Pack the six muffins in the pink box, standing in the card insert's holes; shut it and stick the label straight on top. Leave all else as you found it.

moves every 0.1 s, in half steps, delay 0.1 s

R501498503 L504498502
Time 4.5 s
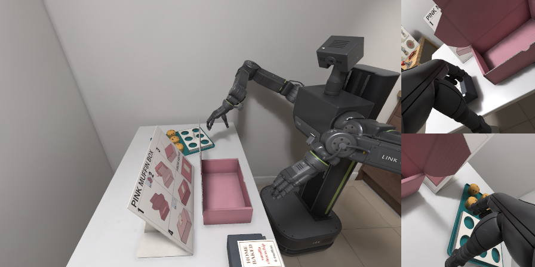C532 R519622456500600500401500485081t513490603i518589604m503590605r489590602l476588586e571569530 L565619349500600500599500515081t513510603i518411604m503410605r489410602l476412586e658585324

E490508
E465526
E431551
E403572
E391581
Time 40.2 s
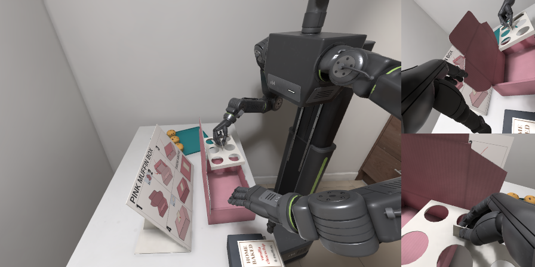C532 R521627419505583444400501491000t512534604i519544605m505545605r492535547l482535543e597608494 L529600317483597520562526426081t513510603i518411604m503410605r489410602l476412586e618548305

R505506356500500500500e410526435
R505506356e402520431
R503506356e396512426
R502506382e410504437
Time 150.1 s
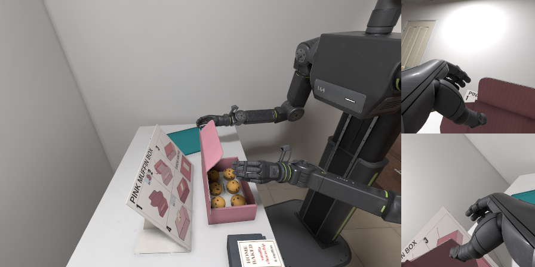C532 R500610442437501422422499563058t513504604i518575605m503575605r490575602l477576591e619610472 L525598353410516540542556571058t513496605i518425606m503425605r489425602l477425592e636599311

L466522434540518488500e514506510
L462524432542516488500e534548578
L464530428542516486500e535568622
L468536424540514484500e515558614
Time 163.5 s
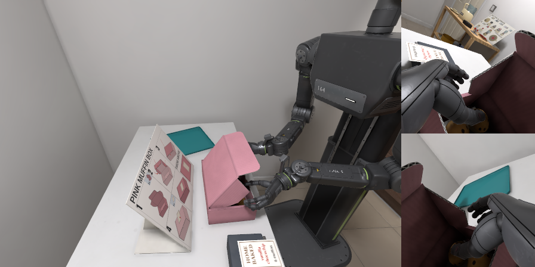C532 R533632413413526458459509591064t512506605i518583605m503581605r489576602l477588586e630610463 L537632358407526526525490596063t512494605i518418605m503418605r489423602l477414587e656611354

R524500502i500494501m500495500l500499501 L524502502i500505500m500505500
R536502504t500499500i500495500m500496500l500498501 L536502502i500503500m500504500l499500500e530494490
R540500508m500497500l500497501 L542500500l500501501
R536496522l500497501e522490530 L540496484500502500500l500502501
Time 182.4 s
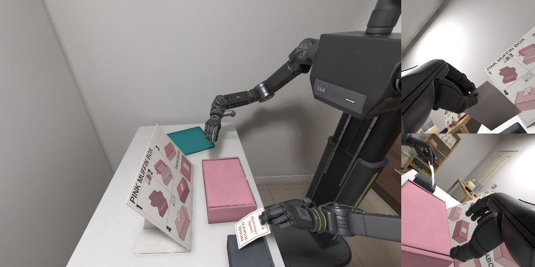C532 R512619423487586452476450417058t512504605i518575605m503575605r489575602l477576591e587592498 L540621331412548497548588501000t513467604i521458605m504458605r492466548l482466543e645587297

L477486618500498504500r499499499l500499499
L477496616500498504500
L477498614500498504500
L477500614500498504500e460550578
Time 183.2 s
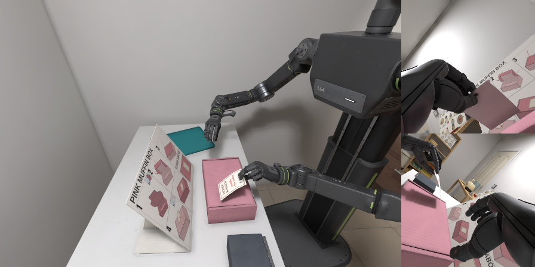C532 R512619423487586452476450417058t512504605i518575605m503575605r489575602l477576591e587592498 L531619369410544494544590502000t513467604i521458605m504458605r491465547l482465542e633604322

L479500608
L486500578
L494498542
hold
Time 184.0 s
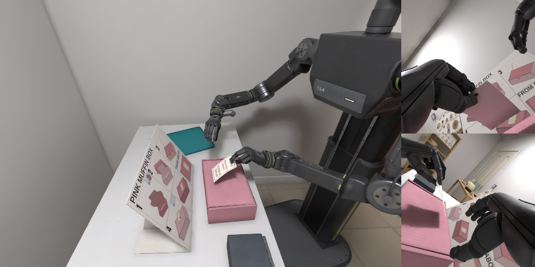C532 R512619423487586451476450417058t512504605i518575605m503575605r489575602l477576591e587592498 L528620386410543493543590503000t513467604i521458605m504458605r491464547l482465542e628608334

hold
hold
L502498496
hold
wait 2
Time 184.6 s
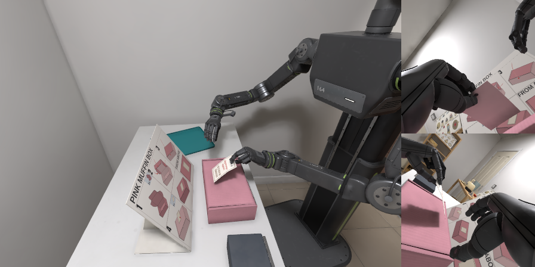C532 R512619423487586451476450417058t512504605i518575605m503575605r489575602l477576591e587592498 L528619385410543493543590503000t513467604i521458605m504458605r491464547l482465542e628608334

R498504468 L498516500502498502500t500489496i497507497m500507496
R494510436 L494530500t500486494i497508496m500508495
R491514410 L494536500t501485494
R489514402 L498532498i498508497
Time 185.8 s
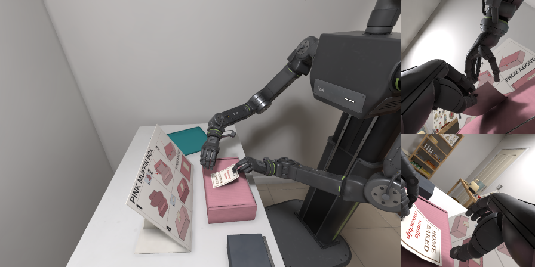C532 R508629384487587452477450416058t512504605i518575605m503575605r489575602l477576591e575598471 L531634386413550493549587505000t512467604i520459605m504458605r491464547l482465542e630609337

R506552444 L508520502500500492500
R504548470
R504532490
R502514500
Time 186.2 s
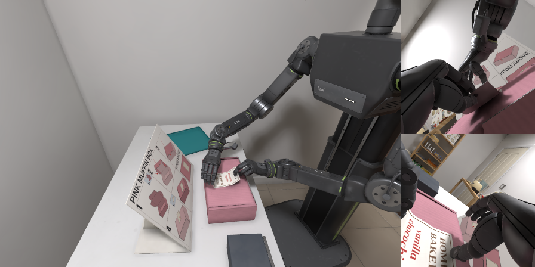C532 R508636377486587452477450417058t512505605i518575605m503575605r489575602l477576591e575600463 L532637386415553493552585505000t512467604i520459605m504458605r491464547l482465542e631609337

R504496502 L500500500
R506484500e504504502
R524482500 L500502498500500498500t501485494i497509496
R542490502
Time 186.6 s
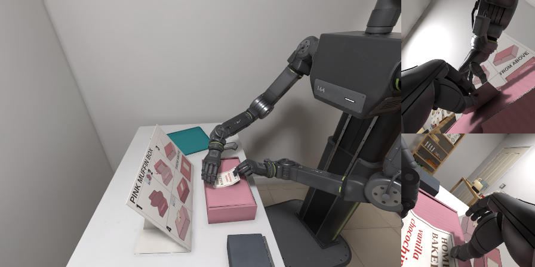C532 R509635377486587452477450416058t512504605i518575605m503575605r489575602l477576591e576600464 L532637386415553493553585505000t512467604i520459605m504458604r491464547l482465542e630609337

R542506504 L504500500
R528520502 L502500500
R510520500 L500502500
R504510498 L500502500500500498500
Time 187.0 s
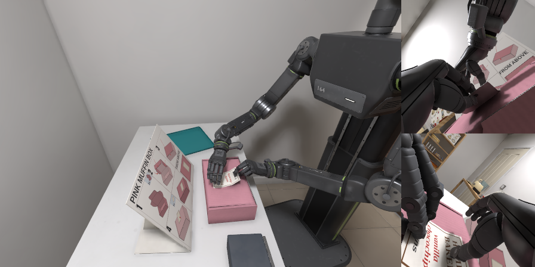C532 R514637378486587452477450417058t512505605i518575605m503575605r489575602l477576591e579602466 L532637386416553493553585504000t512467604i519459605m504458604r491464547l482465542e630609337

R502494500 L500502500
R504484498 L500502500
R522482500t501498500
R542490502 L502500500
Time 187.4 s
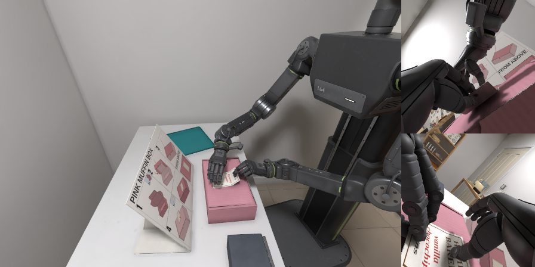C532 R514635378486587452477450416058t512504605i518575605m503575605r489575602l477576591e579602467 L532638386416554493554584505000t512467604i519459605m504458604r491464547l482465542e630609338

R542506504
R528520502
R510520500
hold
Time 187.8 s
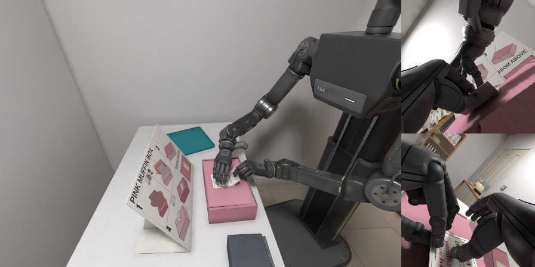C532 R520636378486587452477450416057t513505604i518575605m503575605r489575602l477576591e583603469 L532638386416554493554584504000t512467604i519459605m504458604r491464547l482465542e630609338

hold
hold
Rt499497500
R504506498t499496500
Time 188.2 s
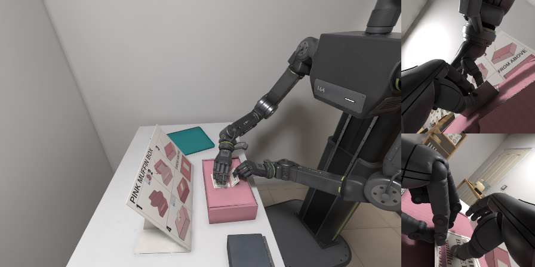C532 R519637378486587453477451416056t513506604i518575605m503575605r489575602l477576591e583603469 L532638386416554493554584504000t512467604i519459605m504459604r491464547l482465542e630609338

hold
Rt499495500
Lt500492497i499504498m500503498
Rt500494500 Lt499500500i500501500m500501500
Lt500501500i500499500m500499500
Rt500493500 Lt500501500i500498500m500498500
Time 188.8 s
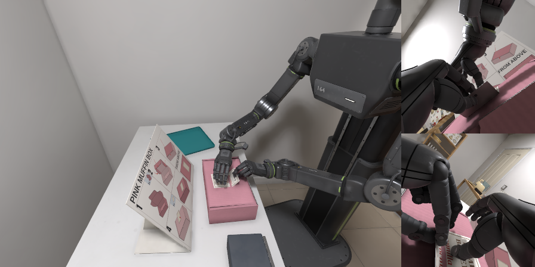C532 R520637378486587453477451416056t512506605i518575605m503575605r489575602l477576591e583603469 L532638386416554493554584504000t511469604i520458606m504458605r491464547l482465542e630609338

Lt500501500i500497500m500497500
Lt501501499i500494500m500496500
Rt500492499 Lt501506499i501487499m500492500r500500501l500501502
Lt501507500i501489500m500492501r500502505l500502504
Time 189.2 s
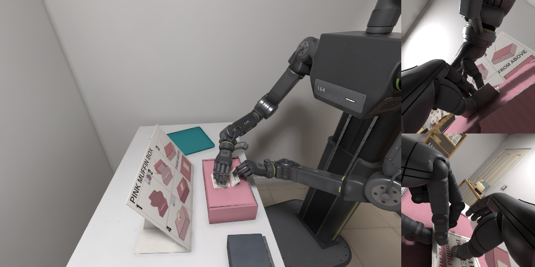C532 R520637378486587453477451416056t512506605i518575605m503575605r489575602l477576591e583603469 L532638386416554493554584504006t512473604i519454605m504453604r491464547l482465543e630609338

Rt500491499 Lt501506500i501493500m501494501r500501504l500501503
Lt501504500l501501505
Lr500500502l501500503
Rt500491499 Lt501501500l501500503
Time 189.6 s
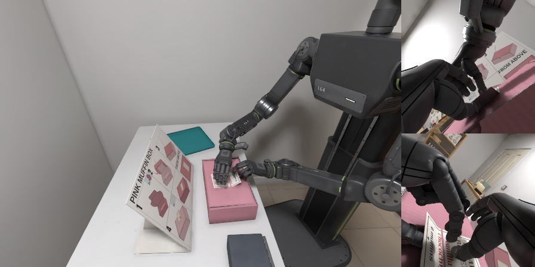C532 R520637378486587453477451416057t512506604i518575605m503575605r489575602l477576591e583603469 L532638386416554493554584504019t512479604i520447605m505447605r491465552l482467548e630609338

Lr500500502
Rt501490499 Lt501499500r500500502
Ll500500501
Lt501498500
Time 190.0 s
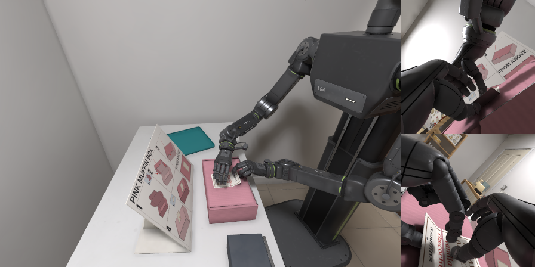C532 R520637378486587453477451416057t512505604i518575605m503575605r489575602l477576591e583603469 L532638386416554493554584504019t512479604i520447605m505447605r491465554l482467550e630609338

Lr500501501
Rt501490499 Lt501498501
hold
L500500502
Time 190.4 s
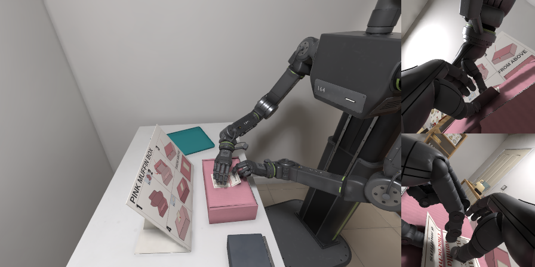C532 R520637378486587453477451416058t512505604i518575605m503575605r489575602l477576591e583603469 L532638386416554493554584504017t513477605i520447605m505447605r491466555l482467550e630609338

Rt501491499 Lt501499500
Rt502491499
Rt502492499
Lt502500500
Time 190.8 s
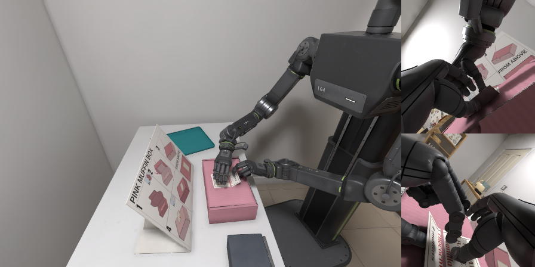C532 R520637378486587453477451416058t512505604i518575605m503575605r489575602l477576591e583603469 L532638386416554493554584504016t512476605i520447605m505447605r491466555l482467550e630609338

Rt502493499
Rt502494500 L502498500t500499500
L508498500t499499500
Rt502495500 L512496500
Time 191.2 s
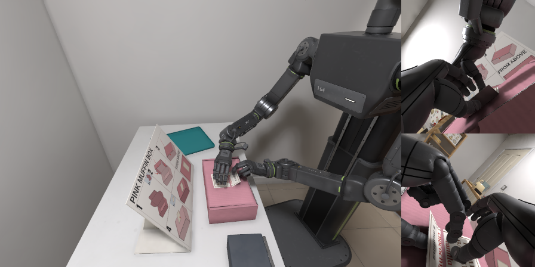C532 R520637378486587453477450416057t513505604i518575605m503575605r489575602l477576591e583603469 L532638386416554493554584504015t514475605i520447605m505447605r491466555l482467550e630609338

L516496500
Rt502495499 L518496500502500498500
L522496500
L526498500
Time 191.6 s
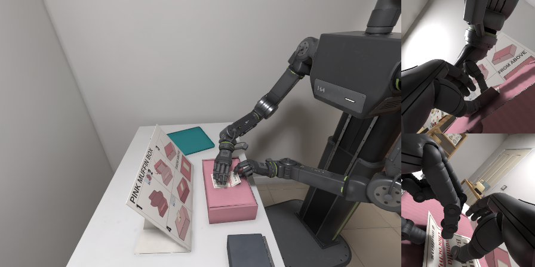C532 R520637378486587453477451416057t513505603i518575605m503575605r489575602l477576591e583603469 L535637386417555493555584505015t513475605i520447605m505447605r491466555l482467550e633609337

L532498502
Rt503496500 L536498502
L528498502
hold
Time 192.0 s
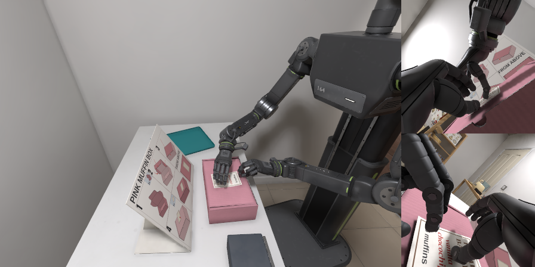C532 R520637378486587452477450416057t513505603i518575605m503575605r489575602l477576591e583603469 L540637386417555494555583505015t513475605i520447605m505447605r491466555l482467550e636610336

hold
hold
hold
R502490498t503497500 L508486464t500505500i500494500m500494500
R506480498 L516472428t500511500i500489500m500488500e520480434
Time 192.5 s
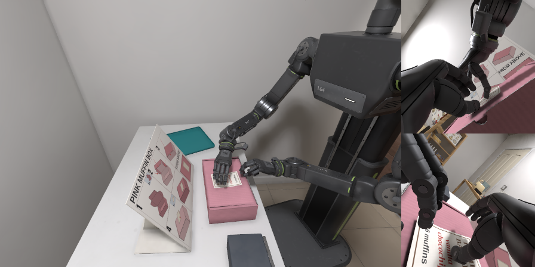C532 R520637378486587453477451416057t514505603i518575605m503575605r489575602l477576591e583603469 L540637386417555493555583505017t513476605i520446605m505446605r491466555l482467550e637609335

R526480500498498500500 L519460400498502500500t500515500i500484500m500484500e529468404
R548490500t498500501 L515452392498508498500t500514500i500486500m500486500
R546508502t497501502 L505440394496518492500
R530520502500498500500 L493428400496528488500
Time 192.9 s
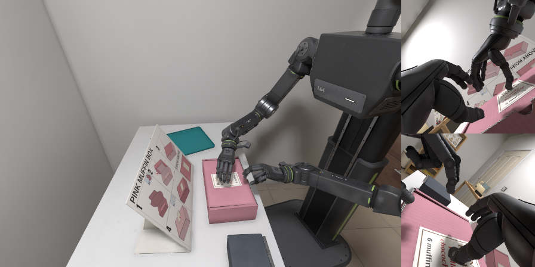C532 R525635378486587452477450416059t514503604i518575605m503575605r489575602l477576591e586604472 L543630369418557496557582502050t513492605i520429605m505429605r491466555l482467550e642603318

R510520502 L485420404494536484500
R504512500 L479418408494542482500
R502496500 L483424410492544480500
R504484500 L487434410492544480500
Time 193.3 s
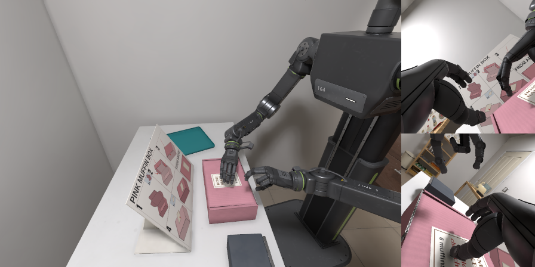C532 R526637379487587452478450416057t512505605i518575605m503575605r489575602l477576591e587604472 L540617354425565511564576486053t513493605i520428605m505428605r491466555l482467550e642587297

R522482502 L495450408492544480500
R542488504 L503464412494544482500
R542502504 L508482422494540482500
R528514504 L516502428494534482500
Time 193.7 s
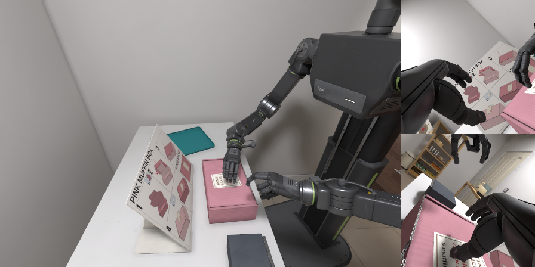C532 R531635379487587452478450416058t512504605i518575605m503575605r489575602l477576591e590605474 L540611340437573526565569467053t513493605i520428605m505428605r491466555l482467550e646574288

R510520502 L518514430494530482500e546558542
R502518502 L522522424494532482500
R500506502 L524522420494536482500
R500488500 L518516438494530488500
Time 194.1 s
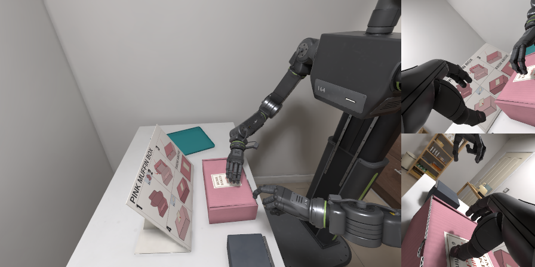C532 R532637379487587452478450416056t513506605i518575605m503575605r489575602l477576591e590605474 L544614328450580534565560453053t513493605i520428605m505428605r491466555l482467550e651581293

R500464502 L510508464
R502448518498504500500 L504502488498508498500
R506442544498508500500 L502498500
R508452578496514502500
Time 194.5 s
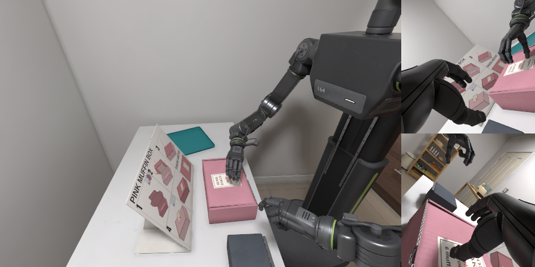C532 R532631381486587452476450417058t512504605i518575605m503575605r489575602l477576591e591605477 L545615323456582537562558447053t513493605i520428605m505428605r491466555l482467550e650581292

R507460604496518502500e541478586
R507470622496522502500e549468600
R505472630496522502500e553460604
R507474632496522502500e557452602
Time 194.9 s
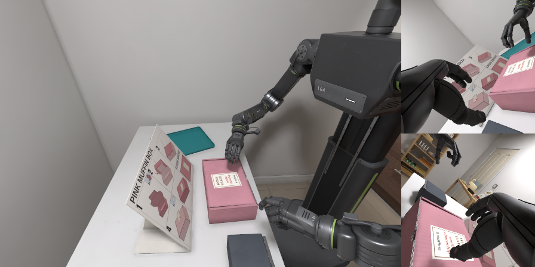C532 R533625399480586452468448421058t512504605i518575605m503575605r489575602l477576591e599601492 L545615324456582537562558447053t513493605i520428605m505428605r491466555l482467550e650581292

R507474632496522502500e559444598
R507474632496524502500e557436596
R507472632496524504500
R507472632496524504500
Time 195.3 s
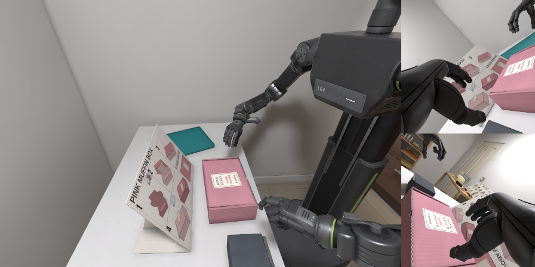C532 R533621421473584453458446427058t512504605i518575605m503575605r489575602l477576591e608591508 L545615324456582537562558447053t513493605i520428605m505428605r491466555l482467550e650581292

R507472632496524504500
R507474632496524502500
R505476628496524502500
R505482596
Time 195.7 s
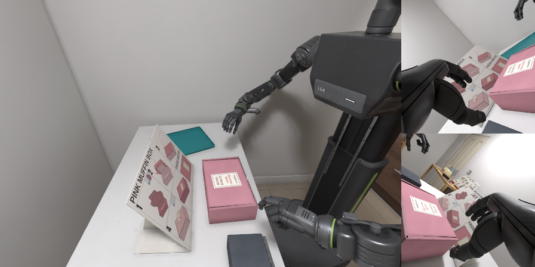C532 R534616442466582455450443434058t512504605i518575605m503575605r489575602l477576591e619579519 L545615324456582537562558447053t513493605i520428605m505428605r491466555l482467550e650581292

R504490556
R502496522500504502500
hold
hold
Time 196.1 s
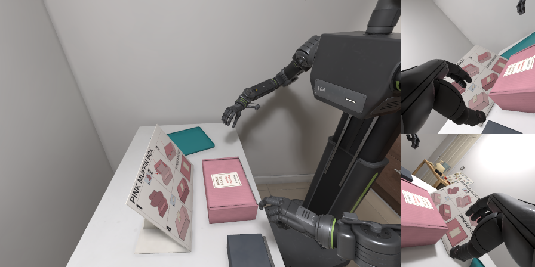C532 R534615449463582456448443437058t512504605i518575605m503575605r489575602l477576591e624578519 L545615324456582537562558447053t513493605i520428605m505428605r491466555l482467550e650581292

hold
hold
hold
hold
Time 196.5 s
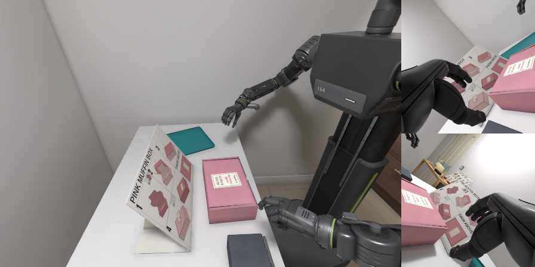C532 R534615449463582456448443437058t512504605i518575605m503575605r489575602l477576591e625578519 L545615324456582537562557447053t513493605i520428605m505428605r491466555l482467550e650581292

hold
hold
hold
hold
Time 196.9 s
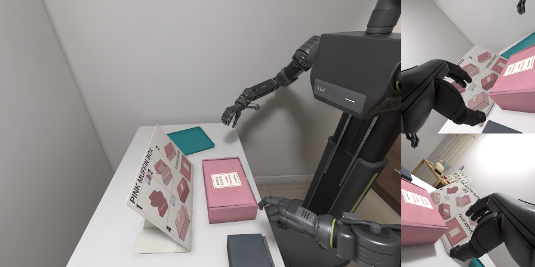C532 R534615449463582456448443437058t512504605i518575605m503575605r489575602l477576591e625578519 L545615324456582537562557447053t513493605i520428605m505428605r491466555l482467550e650581292

done
